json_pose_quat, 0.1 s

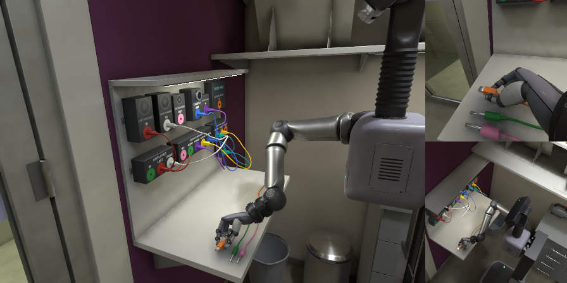R 428 157 28, 13 74 -66, 99 -17 0, 3, tips 13 29 105, 13 53 106, 5 37 56, -8 34 50. Base. Camera 168 723 534, 42 -86 -30, -90 -43 -4
{"arm": {"position": [0.428, 0.157, 0.028], "rotation": [0.266, -0.696, -0.586, -0.318], "gripper": 0.003, "thumb": [0.013, 0.029, 0.105], "index": [0.013, 0.053, 0.106], "middle": [0.005, 0.037, 0.056], "ring": [-0.008, 0.034, 0.050]}, "base": [0.000, 0.000, 0.000]}

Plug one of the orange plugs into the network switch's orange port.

{"arm": {"position": [0.428, 0.158, 0.035], "gripper": 0.000, "thumb": [0.014, 0.036, 0.103], "index": [0.014, 0.046, 0.104]}}
